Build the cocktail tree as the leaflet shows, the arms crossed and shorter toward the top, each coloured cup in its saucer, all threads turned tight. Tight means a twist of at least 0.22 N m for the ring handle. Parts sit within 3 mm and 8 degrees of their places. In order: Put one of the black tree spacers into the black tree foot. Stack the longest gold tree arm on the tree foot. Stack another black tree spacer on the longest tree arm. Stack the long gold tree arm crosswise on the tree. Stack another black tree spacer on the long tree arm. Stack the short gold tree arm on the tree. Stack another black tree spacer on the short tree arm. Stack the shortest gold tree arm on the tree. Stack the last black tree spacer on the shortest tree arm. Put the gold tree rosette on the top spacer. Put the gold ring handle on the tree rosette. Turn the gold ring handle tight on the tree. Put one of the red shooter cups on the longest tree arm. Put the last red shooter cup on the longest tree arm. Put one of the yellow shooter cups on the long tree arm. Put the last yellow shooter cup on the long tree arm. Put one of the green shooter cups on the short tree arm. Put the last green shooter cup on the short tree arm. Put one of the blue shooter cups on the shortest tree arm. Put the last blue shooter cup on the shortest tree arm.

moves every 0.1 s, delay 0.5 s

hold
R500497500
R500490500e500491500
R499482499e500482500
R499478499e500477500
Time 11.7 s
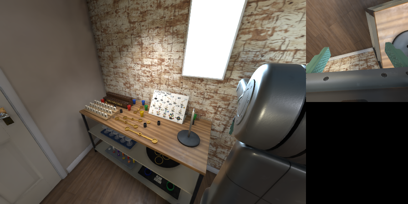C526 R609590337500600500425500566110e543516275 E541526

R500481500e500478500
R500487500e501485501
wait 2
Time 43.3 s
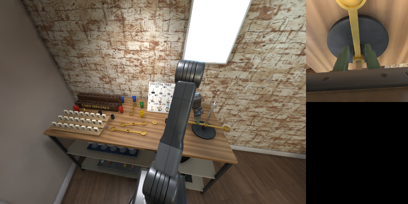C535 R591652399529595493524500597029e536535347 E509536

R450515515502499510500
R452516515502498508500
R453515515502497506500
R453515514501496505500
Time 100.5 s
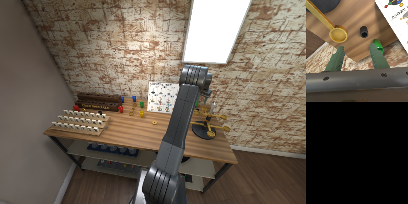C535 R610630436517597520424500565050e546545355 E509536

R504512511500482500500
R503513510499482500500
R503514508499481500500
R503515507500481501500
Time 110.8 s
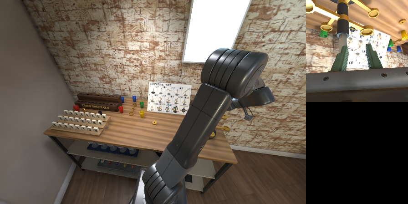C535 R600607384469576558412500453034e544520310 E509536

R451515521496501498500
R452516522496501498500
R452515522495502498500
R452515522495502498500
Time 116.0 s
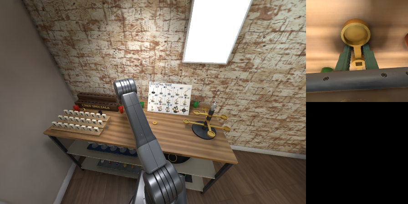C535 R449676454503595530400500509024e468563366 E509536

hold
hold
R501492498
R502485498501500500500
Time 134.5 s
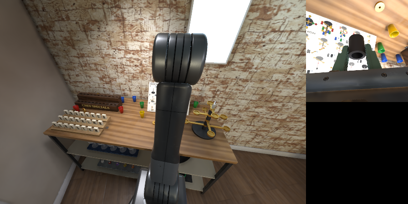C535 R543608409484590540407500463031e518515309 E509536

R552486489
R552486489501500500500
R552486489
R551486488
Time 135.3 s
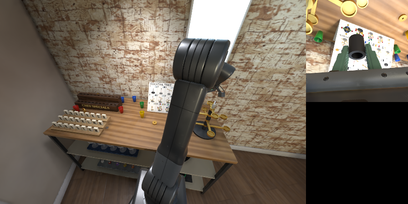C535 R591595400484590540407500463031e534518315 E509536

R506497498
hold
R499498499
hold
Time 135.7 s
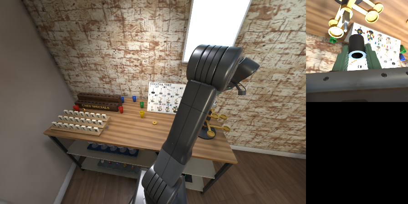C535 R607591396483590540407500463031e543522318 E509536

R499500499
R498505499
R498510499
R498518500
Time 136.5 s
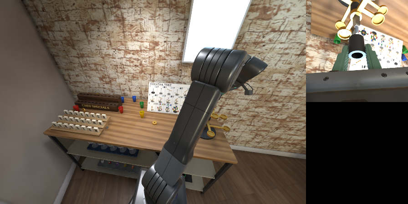C535 R610592396484590540407500463031e545523319 E509536

R499520499
R499516499
R499511499500500499517
hold
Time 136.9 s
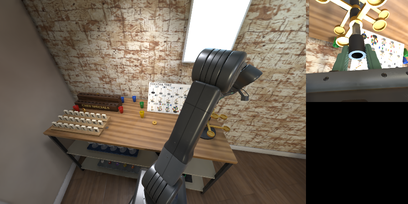C535 R610603396484590540407500463031e546524320 E509536

R499501499
hold
hold
hold
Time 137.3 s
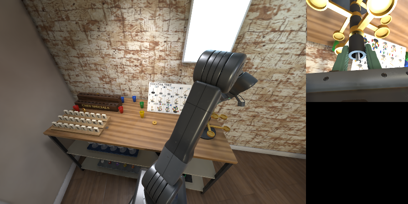C535 R610610396484590540407500463031e548525322 E509536

hold
hold
hold
hold
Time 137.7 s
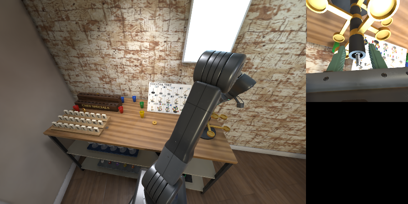C535 R610611396484590540407500463048e548525322 E509536

R497499499
hold
R497499499
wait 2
R500494497
R500487494
R500479491
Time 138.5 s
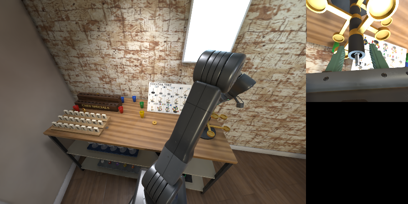C535 R610611396484590540407500463048e547525322 E509536

R498473490499501500510
R488472490
R477474493499500500500
R465482496
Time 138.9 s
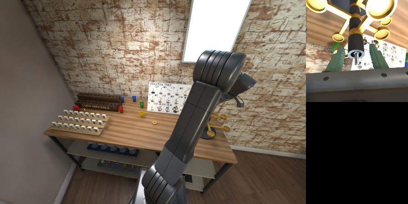C535 R610609395484590540407500463048e547524321 E509536

R457492499499500499500
R451503503
R448512505500499500500
R449520507499499500500
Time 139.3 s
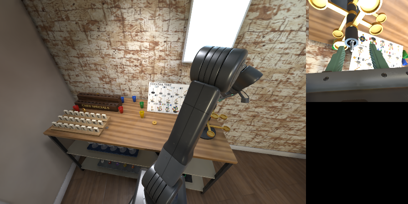C535 R606598391485591539407500464051e541520316 E509536

R451524509498499500500
R454529510497500499500
R457532510496500498500
R458534511495500498500
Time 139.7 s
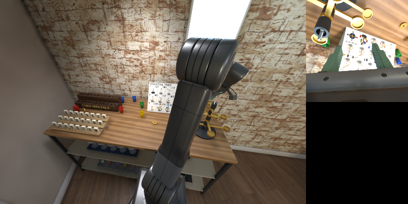C535 R586598392485591539407500463058e529516309 E509536

R460536511495500498500
R461536511494501498500
R461536511494501498500
R461536511494500498500
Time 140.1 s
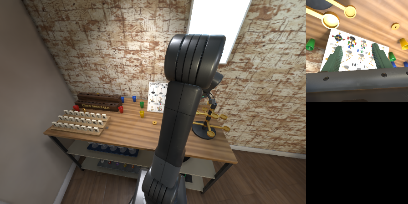C535 R566610397487593534407500463058e523515310 E509536

R461537511494500498500
R461536511494500498500
R461536511493500497500
R462536511493500497500
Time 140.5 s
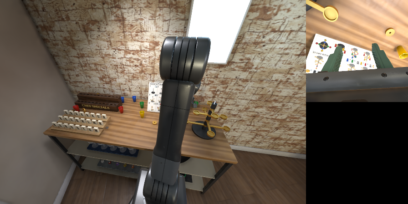C535 R547628402490596525407500464058e520517318 E509536

R462536511493500498500
R462536510493499498500
R462536510494499498500
R465532509495500498500
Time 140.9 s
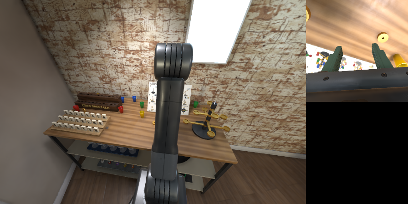C535 R533642407494598516407500464058e515522332 E509536

R471527508495500498500
R480519505496500498500
R488512503
R494505500
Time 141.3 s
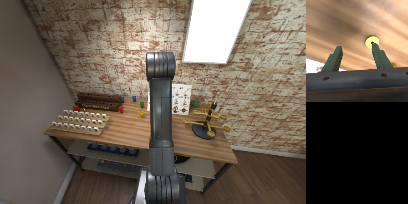C535 R514660412498600505407500463058e506531347 E509536

hold
hold
hold
hold
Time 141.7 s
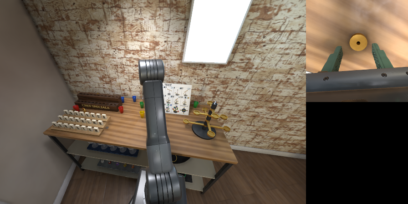C535 R507668414500600500407500464058e500538355 E509536

R501499500
R502499500
R502499499
hold
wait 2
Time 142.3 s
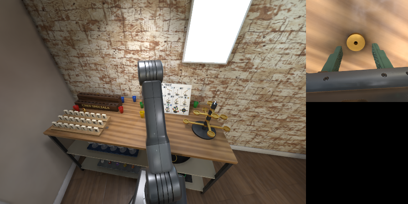C535 R506668414500600500407500464058e500538355 E509536

R501503499500500500495
R501508499
R500515499
R500518499
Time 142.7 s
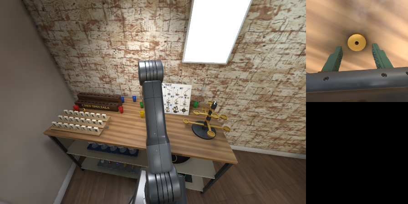C535 R507668414500600500407500464058e500538355 E509536

R500515499
R500510498
R500505498
hold
hold
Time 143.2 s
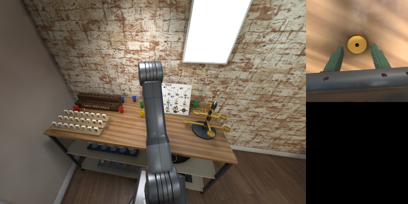C535 R507674414500600500407500464053e499541359 E509536

R501499500500500500481
hold
hold
hold
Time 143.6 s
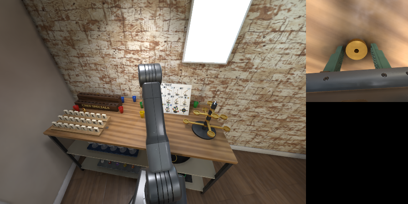C535 R507677414500600500407500464053e499543360 E509536

hold
hold
hold
R500499499500500500493
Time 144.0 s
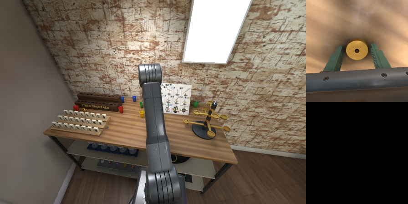C535 R507677414500600500407500464053e499543360 E509536

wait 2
R500494499
R502486498
R510476497
R520468496
R531464494
R539464492
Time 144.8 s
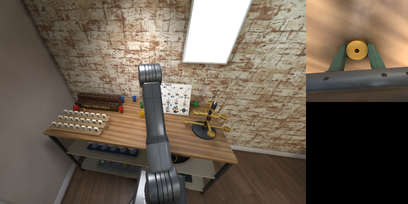C535 R507677414500600500407500464041e499542360 E509536

R542464491
R542464491
R542464491
R542464492
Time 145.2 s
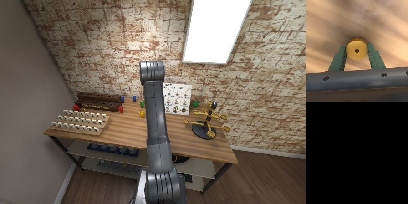C535 R515664413500600500407500463041e505535352 E509536

R541464492
R541464492
R542464491
R542464491
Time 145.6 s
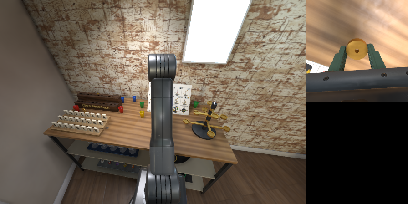C535 R532648409500600500407500464041e514528342 E509536

R541464491
R541464491
R541464492
R541464492
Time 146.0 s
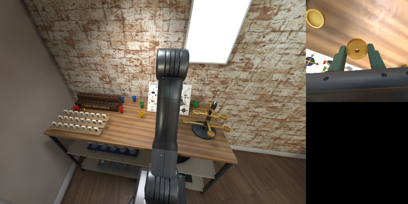C535 R548635406500600500407500464041e521524334 E509536

R541464491
R541464491
R541464491
R541464491
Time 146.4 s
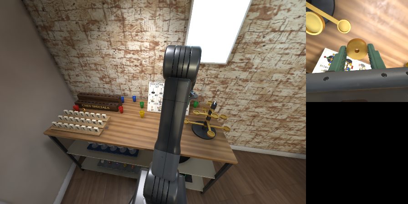C535 R568618403500600500407500464041e526522329 E509536

R541464491
R540465492
R537468492
R532472493
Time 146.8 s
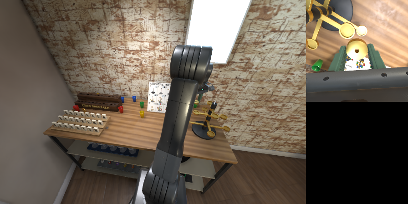C535 R584604400500600500407500464041e532522327 E509536

R522479494
R512487496
R505494498
hold
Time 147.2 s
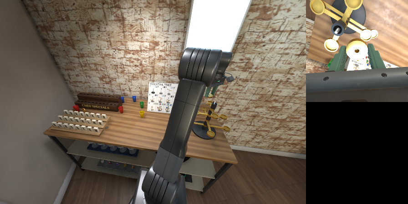C535 R602589396500600500407500464041e540525329 E509536

hold
hold
hold
hold
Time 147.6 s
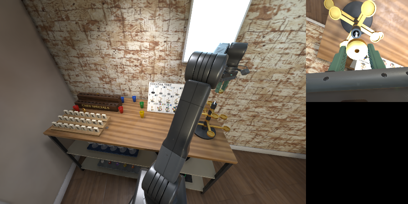C535 R610582394500600500407500464041e544527330 E509536

R497499499
hold
R497498499
hold
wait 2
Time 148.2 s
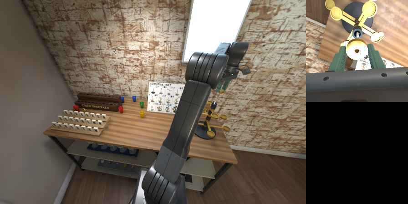C535 R611582395500600500407500464041e543527330 E509536

R499505499
R499513499
R499523500499500500500
R499531499
R499531499
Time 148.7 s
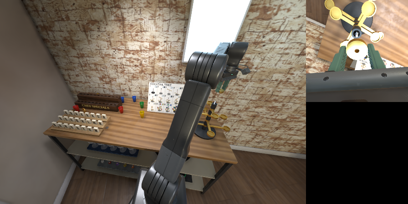C535 R610582395500600500407500464041e543527330 E509536

R498526499
R498518499
R499511499
R499506499
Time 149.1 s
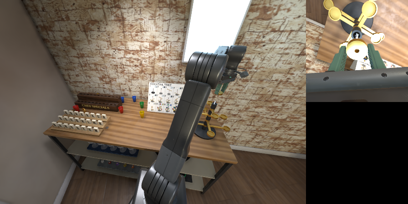C535 R610589395500600499407500464041e544527331 E509536

R499505499
hold
hold
hold
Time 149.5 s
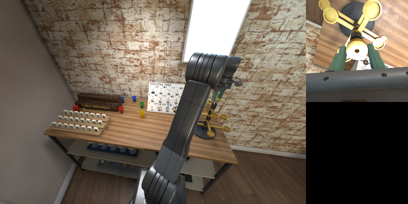C535 R610600395500600499407500464041e544528332 E509536

R499503499
R498507499
R498508499
R499507499500500500517
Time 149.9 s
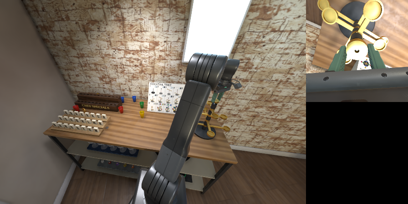C535 R610602395500600499407500464041e544528332 E509536

R499505499
hold
hold
hold
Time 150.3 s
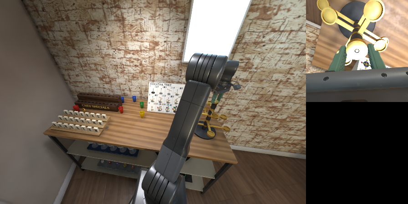C535 R610605395500600499407500464041e544528332 E509536

hold
R499493499
R499486499
R498479499
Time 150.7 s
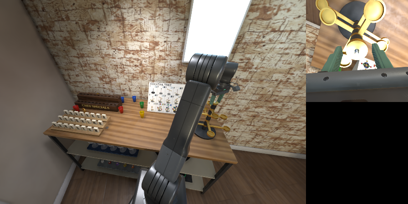C535 R610606395500600499407500464058e545528332 E509536

R495477500500499500476
R487482502
R478492503500499500500
R466502505500498500500
R457509508500497500500
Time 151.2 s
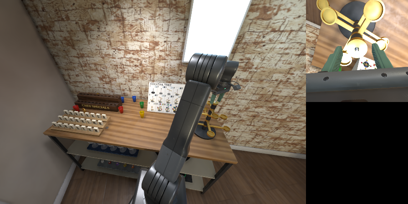C535 R610602395500600499407500464058e544528332 E509536

R451512509500497500500
R448514509500497500500
R447514509501496500500
R448514509501496500500
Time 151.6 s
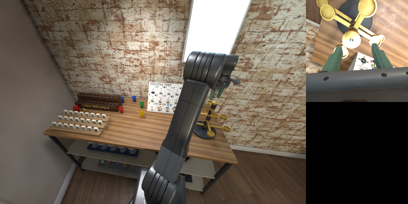C535 R601597396500600499408500462034e539525330 E509536

R448514509500497500500
R448514510500497501500
R448514510500496501500
R448514509500496500500
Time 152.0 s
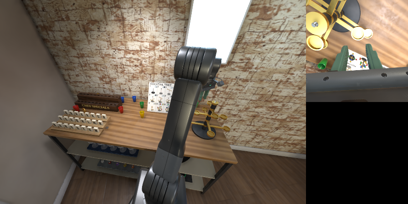C535 R583603400501600499409500458034e529522327 E509536

R448514509500497500500
R449514510501497501500
R449515510500496501500
R448514509500496500500
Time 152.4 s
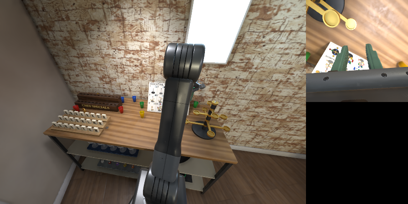C535 R561609405500600499412500453034e521520327 E509536

R448514509500497500500
R449514509501497501500
R449515510501497501500
R449514510500496501500
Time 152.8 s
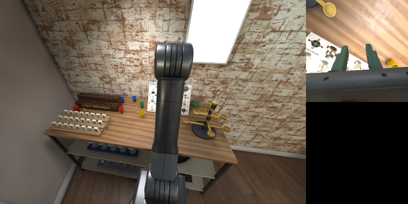C535 R536616410501600499415500448034e514521328 E509536

R449514510500496500500
R449514510500497500500
R449514509501497501500
R449514509501496501500
